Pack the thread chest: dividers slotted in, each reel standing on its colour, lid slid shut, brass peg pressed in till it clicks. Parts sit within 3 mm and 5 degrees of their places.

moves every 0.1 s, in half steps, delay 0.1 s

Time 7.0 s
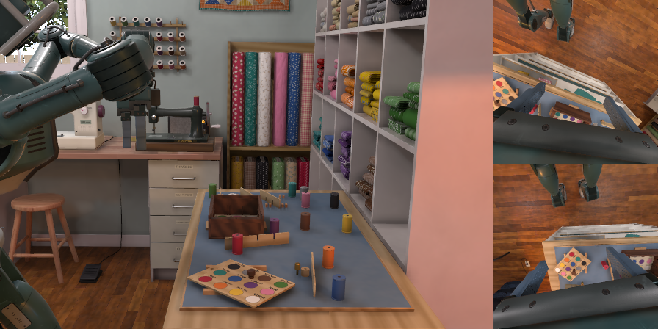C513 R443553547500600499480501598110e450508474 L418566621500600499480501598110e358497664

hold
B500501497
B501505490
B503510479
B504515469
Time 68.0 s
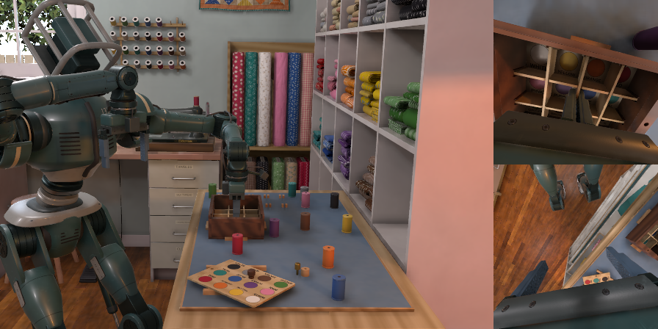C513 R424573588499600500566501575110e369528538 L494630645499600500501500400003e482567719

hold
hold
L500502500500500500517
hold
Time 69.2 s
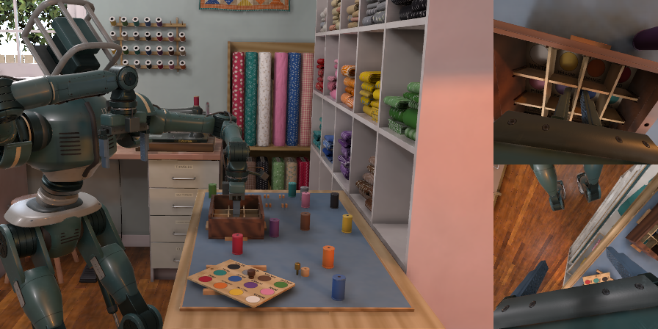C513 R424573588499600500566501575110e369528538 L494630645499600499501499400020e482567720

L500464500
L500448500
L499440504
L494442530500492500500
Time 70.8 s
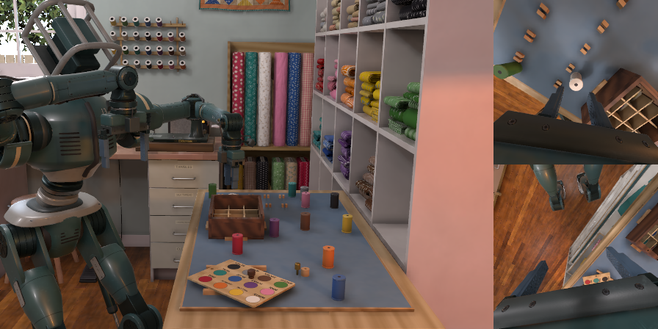C513 R424573588499600500566501575110e369528538 L489615689499600499544500410044e452555755

L500500500
L500504500
L500518500
L500532500
L502538501
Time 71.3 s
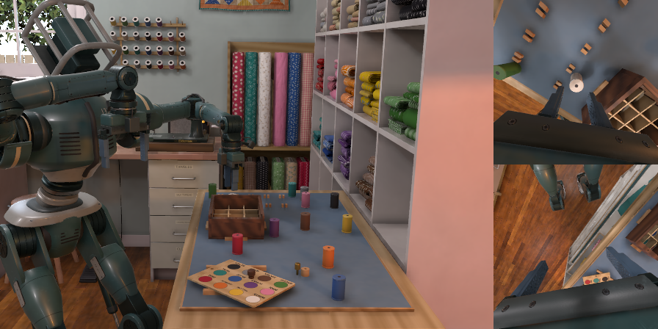C513 R424573588499600500566501575110e369528538 L489617689499600500544500410044e452555754

L500536500
L500526500
L500518500
L500510500
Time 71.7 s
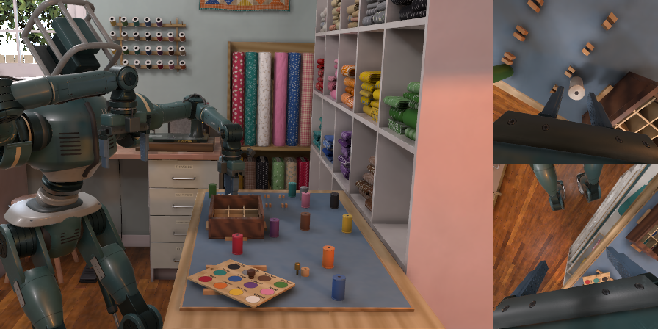C513 R424573588499600500566501575110e369528538 L489624689499600500544500410044e453555754

hold
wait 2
L500500500500500500460
L500500500500500500460
L500500500500500500460
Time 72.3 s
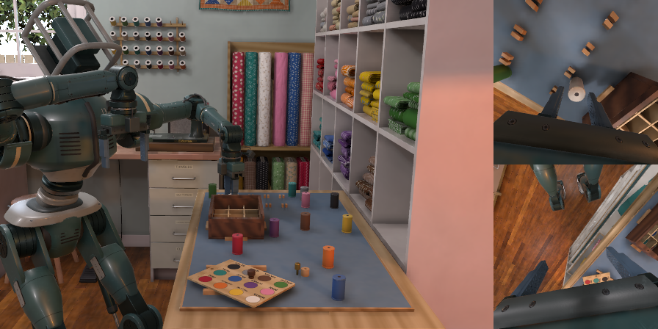C513 R424573588499600500566501575110e369528538 L489625689499600499544500410043e453555754

L500500500500500500466
hold
hold
hold
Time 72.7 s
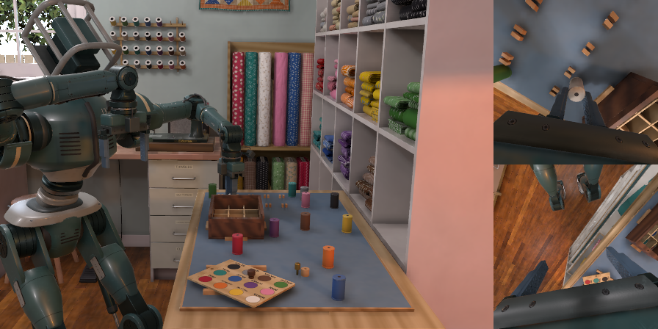C513 R424573588499600500566501575110e369528538 L489625689499600499544500410028e453555754

hold
hold
L500478500
L501454498
L503434493500496500500
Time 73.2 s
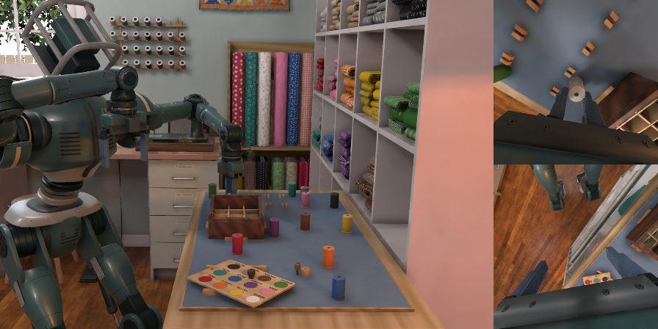C513 R424574588499600500566501575110e369528538 L489623689499600499544500410028e453555754

L509426484500494500500
L520426465500488500500
L535434445500480500500
L544450429500474500500
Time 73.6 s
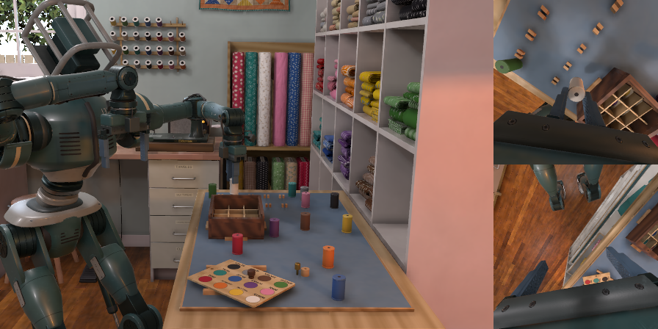C513 R424573588499600500566501575110e369528538 L491608685500600499548500412028e455555752

L548470422500472500500
L547488426500472500500
L541500435500476500500
L529510454500482500500
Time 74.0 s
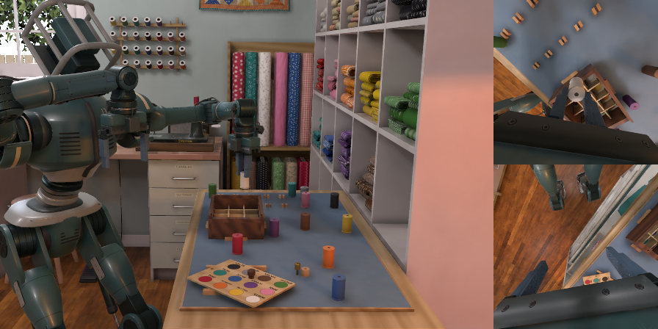C513 R424574588499600500566501575110e369528538 L501601670499600500564500423028e471558738

L519514469499490497500
L508510486498494499500e507496492
L501502496500498500500
L502498501
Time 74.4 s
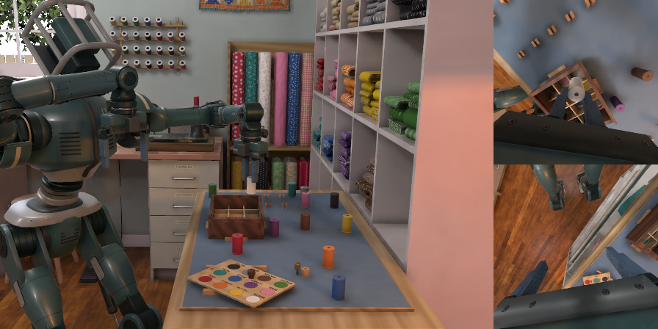C513 R424573588499600500566501575110e369528538 L505603662499600500571500430028e476559732

hold
L500502500
L500516500
L501532503
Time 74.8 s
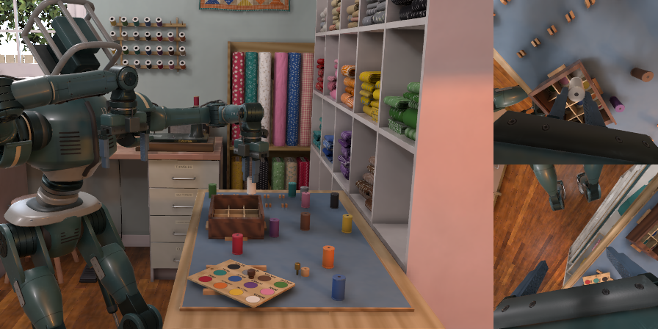C513 R424574588499600500566501575110e369528538 L505603662500600500571500430028e476559732

L501546503
L500552500
L498554499
L500550500
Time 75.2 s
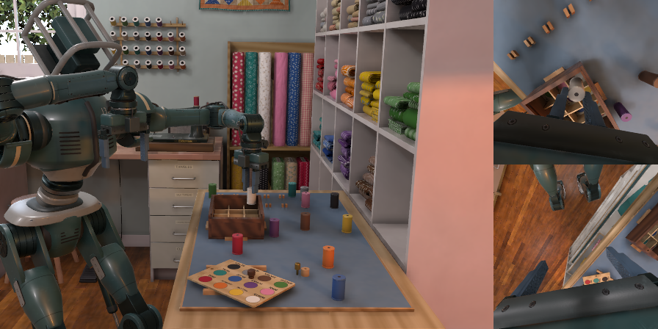C513 R424573588499600500566501575110e369528538 L505613662499600500571500430028e475560732

L500542500
L500534500
L501524498
L500516500
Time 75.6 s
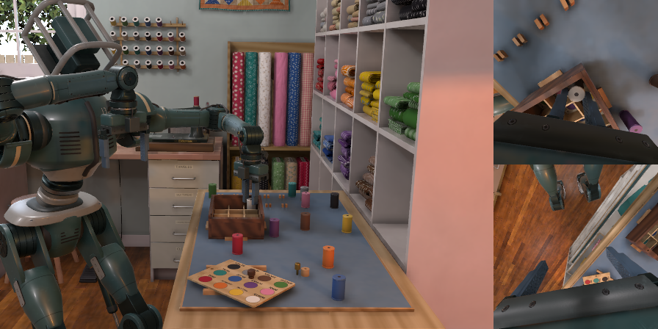C513 R424573588499600500566501575110e369528538 L505622662499600500571500430028e475562732

L500508500
L500504500
hold
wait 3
L500500500500500500510
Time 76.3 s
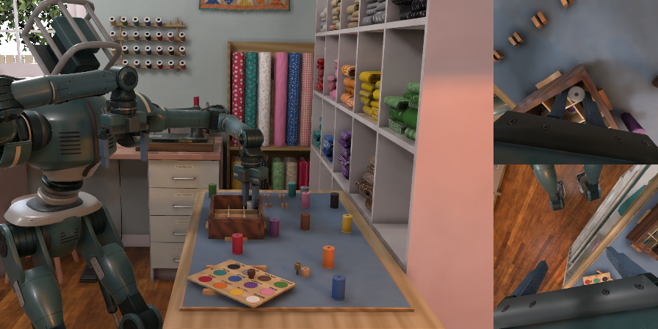C513 R424573588499600500566501575110e369528538 L505623662499600500571500430028e476562732

L500500500500500500505
hold
hold
hold
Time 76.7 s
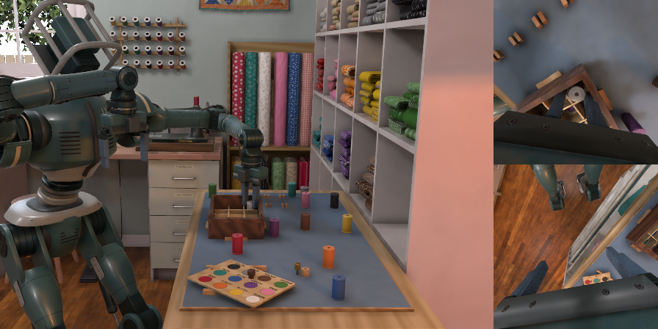C513 R424573588499600500566501575110e369528538 L505623662499600500571500430033e476562732

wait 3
L500486500
L501468498
L501452498
L504448501
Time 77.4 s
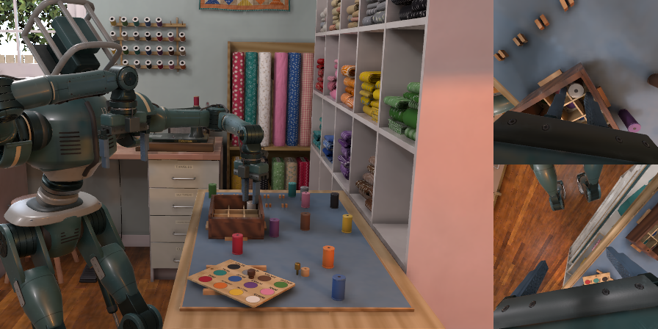C513 R424573588499600500566501575110e369528538 L505619662500600499571500430033e476562732

L520450521501500498500
L539456543501502496500
L555470563503502497500
L565486574506502496500
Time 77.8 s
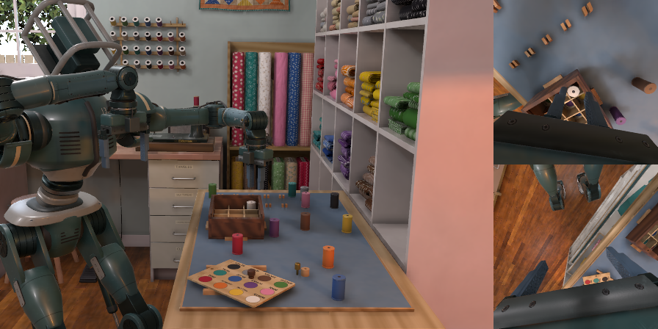C513 R424573588499600500566501575110e369528538 L511609668501600500571499429033e474560734

L570498578506504496500
L569502580505504493500
L567504579505504493500
L567504579505502493500
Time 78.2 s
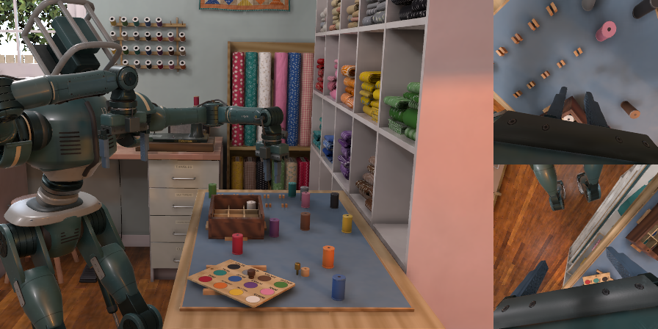C513 R424573588499600500566501575110e369528538 L526608684505600504569499428033e472559737

L568508577507502494500
L569510580507504494500
L568514577505504493500
L566516576505502493500
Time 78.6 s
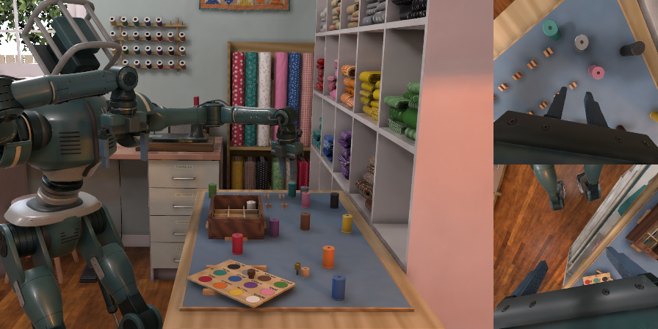C513 R424573588499600500566501575110e369528538 L541610701509599507567500426033e472559737

L559516567506502496500
L552516558506502496500
L540516540504502495500e513500484
L526514526e509496488
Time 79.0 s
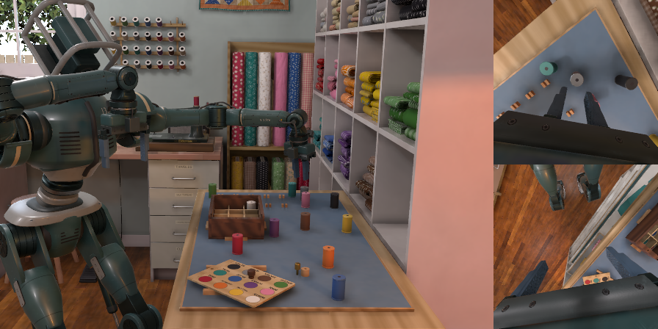C513 R424574588499600500566501575110e369528538 L553614714512599510566500425033e475561733

L513506510
hold
L500500500
hold
hold
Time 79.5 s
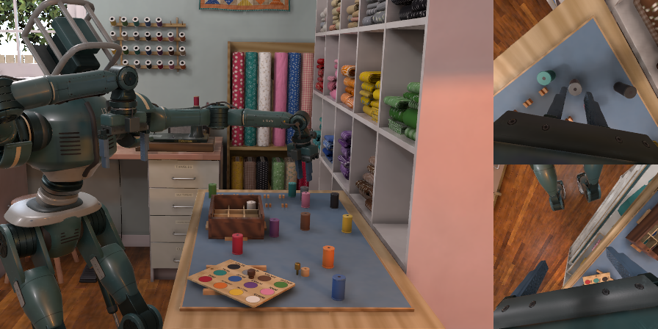C513 R424573588499600500566501575110e369528538 L556615716513599511566500425033e476560731

hold
L501512498500500500511
L501524498
L500530500
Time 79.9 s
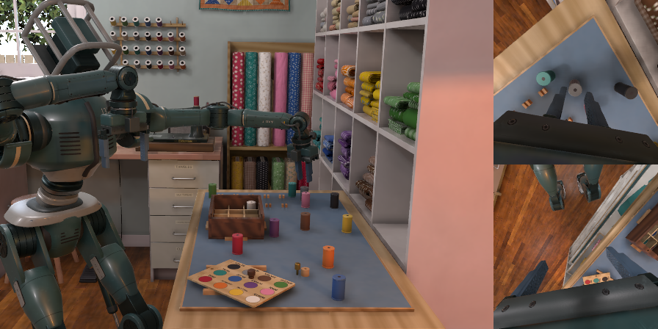C513 R424573588499600500566501575110e369528538 L556616716513599511566500425039e476561731

L500530500
L500528500
L500526500
L500520500
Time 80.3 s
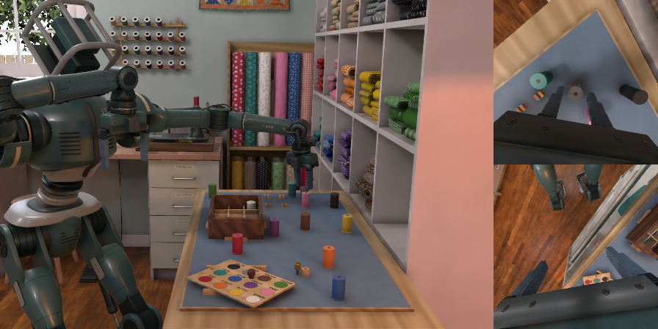C513 R424573588499600500566501575110e369528538 L556623716513599511566500425044e476562731

L501516498
hold
L500502500
hold
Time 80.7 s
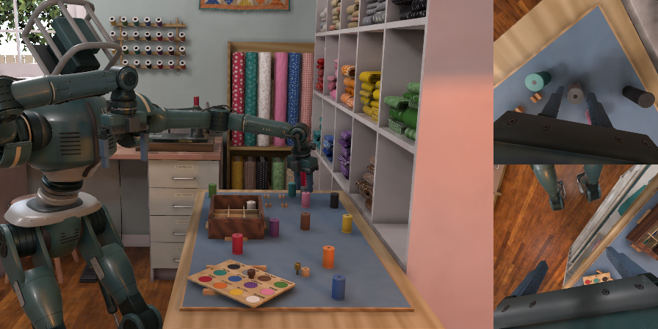C513 R424573588499600500566501575110e369528538 L556626716513599511566500425044e477563730

hold
L500500500500500500460
L500500500500500500460
L500500500500500500460
L500500500500500500466
hold
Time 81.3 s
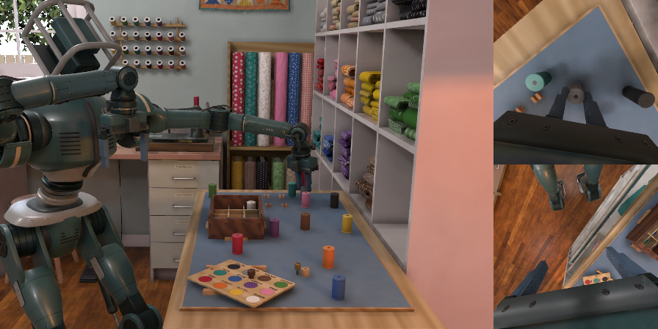C513 R424573588499600500566501575110e369528538 L556626716513599511566500425029e477563730

hold
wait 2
L500478500
L496456499500502500500
L483442483500504500500
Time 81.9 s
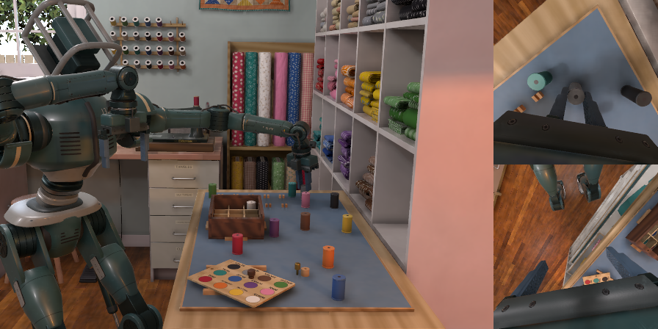C513 R424574588499600500566501575110e369528538 L556623716513599511566500425029e476562731

L467442465500508500500
L451448446500514500500
L439458432499518502500
L433470426499520502500
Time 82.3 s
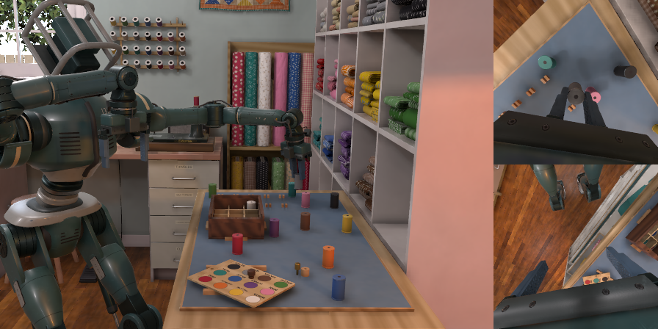C513 R424573588499600500566501575110e369528538 L548611708514598510560499420029e473559736

L431476425499520502500
L430482422499520502500
L430484422499520502500
L428488422499520502500
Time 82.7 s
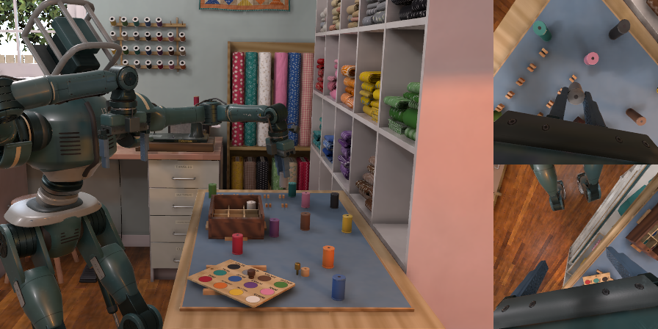C513 R424573588499600500566501575110e369528538 L533606692515599508547500412029e470558740

L429490420497520501500
L429492420499520502500
L429492420499520502500
L430492422499520502500
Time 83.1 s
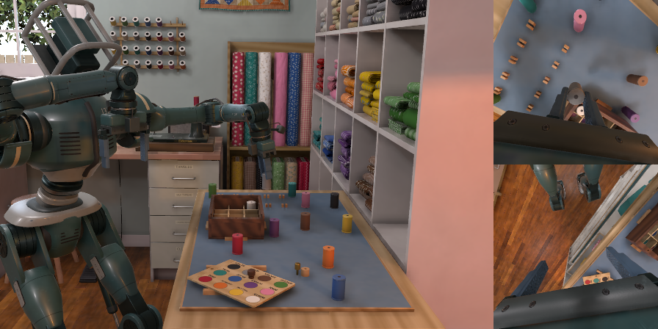C513 R424573588499600500566501575110e369528538 L517603676516599505533500406029e470558739

Re498500499 L429494420499520502500e523498470
L429496420500520500500
L430496422500520500500
L428500422500520500500
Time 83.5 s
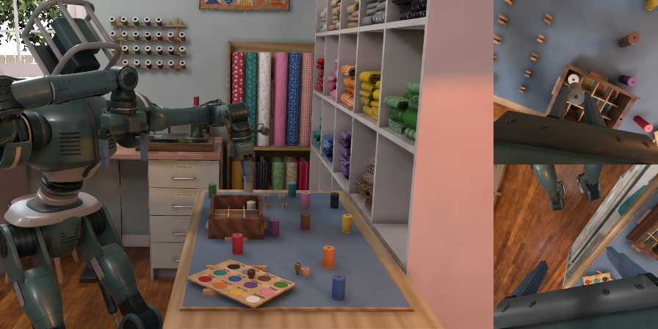C513 R424574588499600500566501575110e369528538 L501602659517599503519500402029e475558732

L430500422500520500500
L436502429500518500500
L447504440500516500500
L460508456500512500500
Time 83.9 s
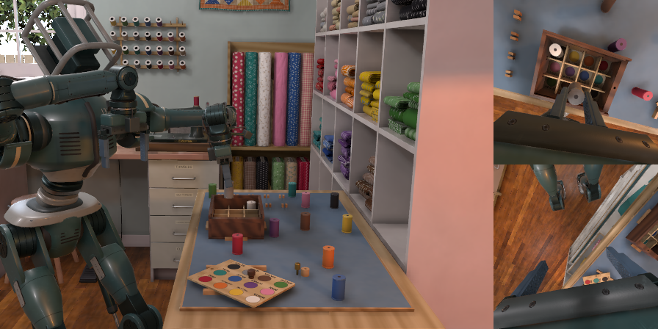C513 R424573588499600500566501575110e369528538 L487602644517598501505500400029e482560720

L473508472500508500500
L486506486
L495502496
hold
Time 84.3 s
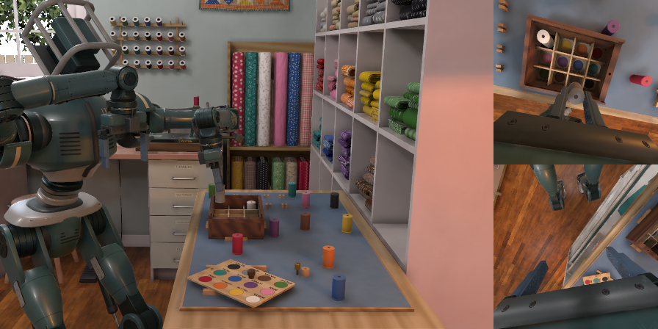C513 R424573588499600500566501575110e369528538 L482604639518598500500500400029e485561713

hold
L502514501499500502500
L504532501
L502546501e498506506
L500552500
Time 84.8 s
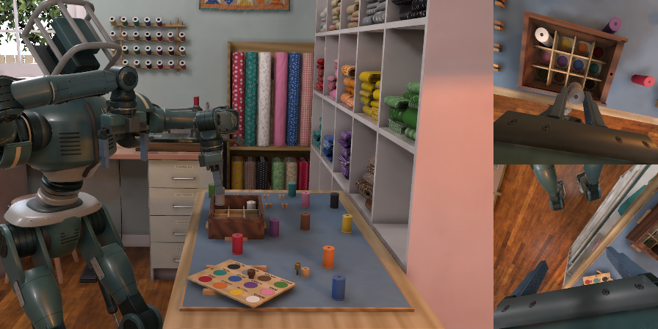C513 R424573588499600500566501575110e369528538 L482607639517599500500500400029e485562713

L500552500
L499552502
L500542500
L500532500
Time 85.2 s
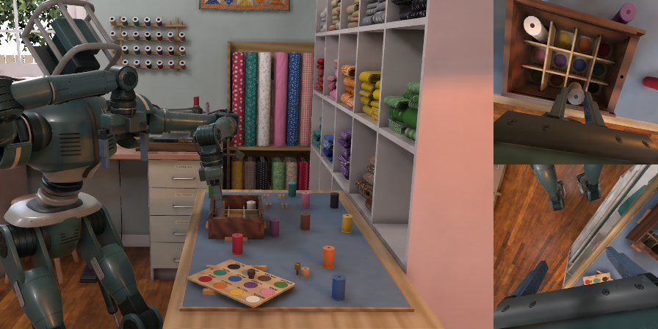C513 R424573588499600500566501575110e369528538 L482618639517599500500500400029e485565714

L500522500
L500516500
L500510500
hold
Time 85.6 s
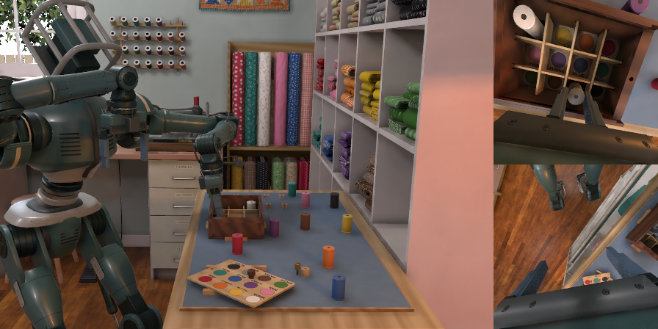C513 R424573588499600500566501575110e369528538 L482623639517599500500500400029e484567714

hold
L500500500500500500510
L500500500500500500507
hold
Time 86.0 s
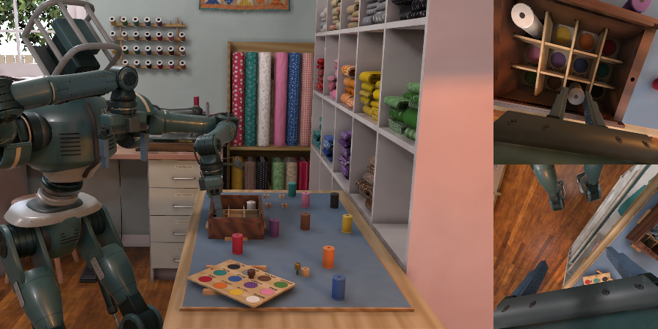C513 R424573588499600500566501575110e369528538 L482624639517599500500500400032e484567714

hold
hold
hold
L498484499
L498466499
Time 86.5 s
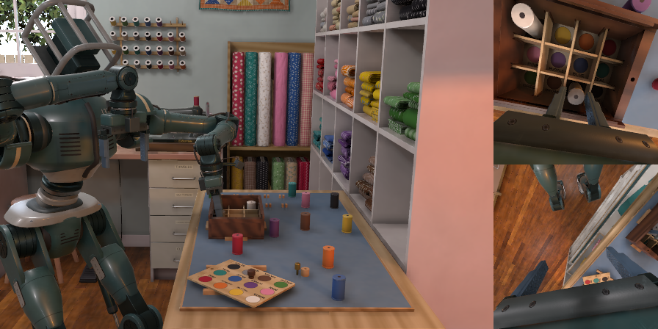C513 R424573588499600500566501575110e369528538 L482624639517599500500500400036e484567714

L501448498
L505442498
L532452489500502504500
L565470479501504509500
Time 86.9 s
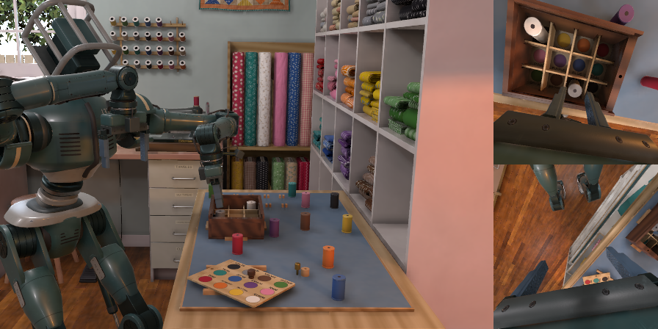C513 R424573588499600500566501575110e369528538 L482614639517599500500500400036e485564714

L587488470500504511500
L597498468500504511500
L600504467500506511500
L600508467500506511500e512494449
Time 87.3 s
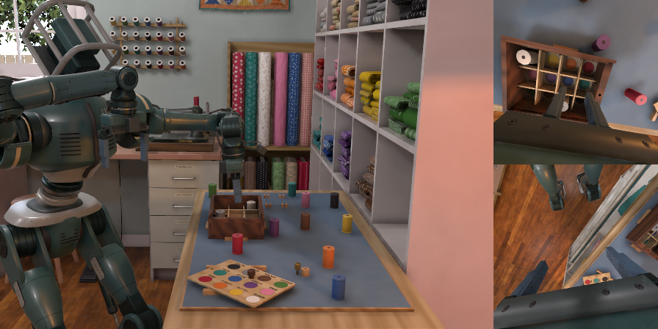C513 R424573588499600500566501575110e369528538 L499610633509600500497500400036e486563708

L590512469499504508500e511494446
L577514475500504506500e508500447
L557518482500504506500e505506455
L538516487e502510468
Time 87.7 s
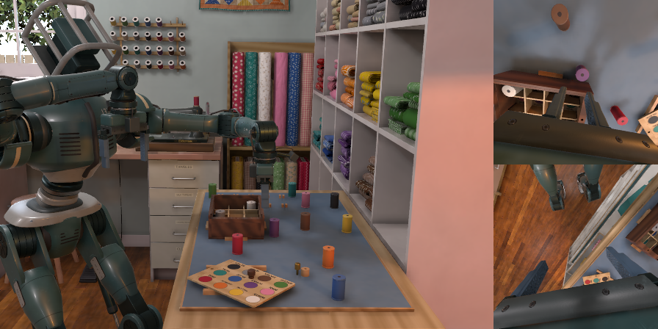C513 R424574588499600500566501575110e369528538 L517612626502600500494500400036e489563697

L518510492e500508485
Le499504497
hold
hold
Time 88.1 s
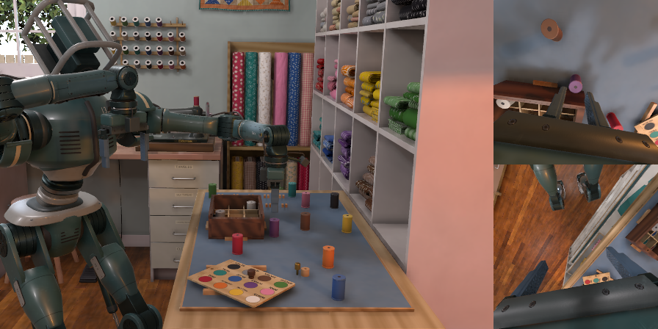C513 R424573588499600500566501575110e369527538 L522614624500600500493500400036e489564692

L500512500500500500508
L500524500
L500532500
L500532500
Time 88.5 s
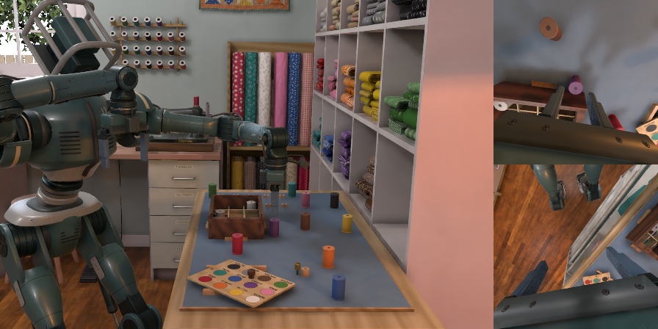C513 R424573588499600500566501575110e369527538 L522617624500600500493500400044e489565692

L500530500
L500526500
L500520500
L500514500
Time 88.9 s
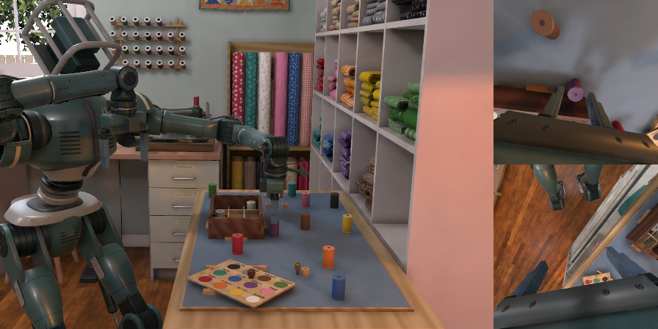C513 R424573588499600500566501575110e369527538 L522623624500600499493499400044e488568692

L500508500
hold
hold
hold
L500500500500500500460
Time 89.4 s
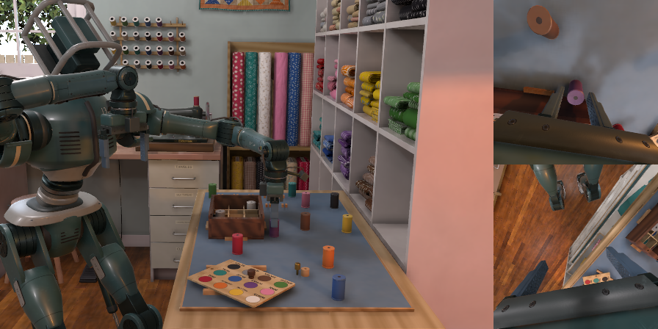C513 R424573588499600500566501575110e369527538 L522625624500600499493500400044e488568692

L500500500500500500460
L500500500500500500460
hold
hold
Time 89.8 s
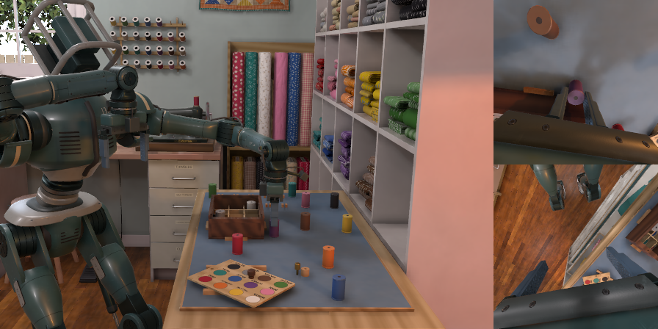C513 R424573588499600500566501575110e369527538 L522625624500600499493499400029e488568692

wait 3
L500482500
L500460500
L500440500
L499428502
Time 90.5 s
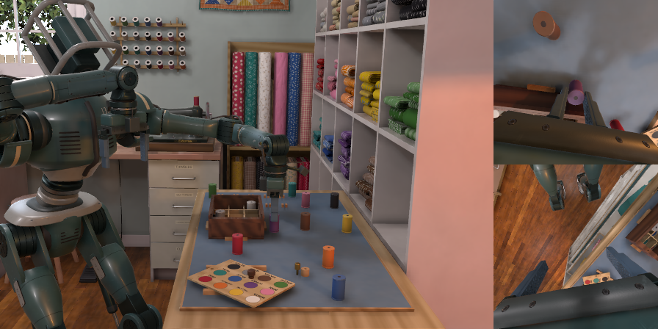C513 R424573588499600500566501575110e369527538 L522620624500600499493500400029e489567692

L497418503
L490414509
L476414523500498500500
L462422536
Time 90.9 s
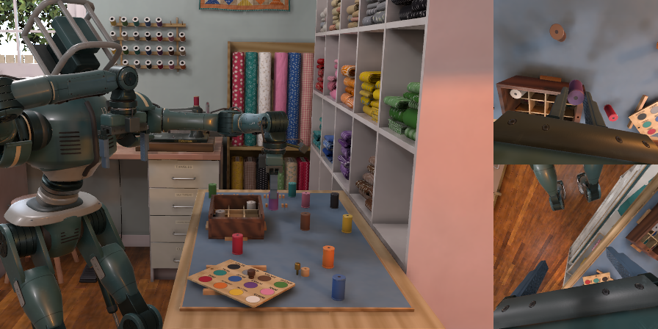C513 R424574588499600500566501575110e369527538 L521602626501600500493500400029e489561693

L442448552499496502500
L430478562501494503500
L426506567502494501500e479500584
L426524567502494501500
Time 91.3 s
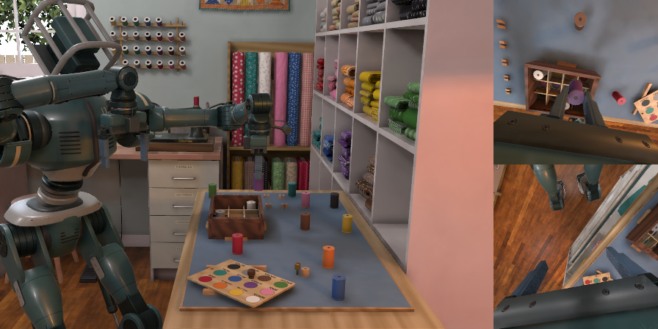C513 R424573588499600500566501575110e369527538 L509593637501600499496500400029e487558706

L433536559
L446542547501496503500
L463538533
L478530522
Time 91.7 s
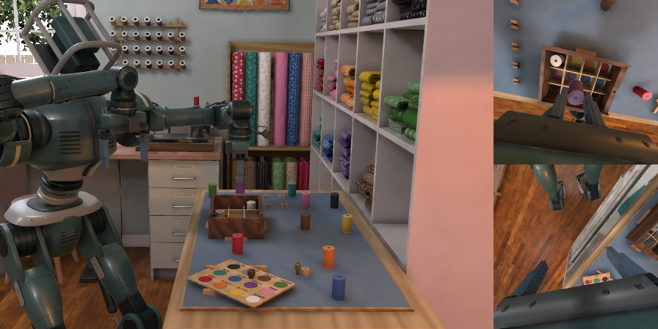C513 R424574588499600500566501575110e369527538 L496601649500600500500500400029e482559721

L489516511
L497506503
hold
hold
L500516500500498500500
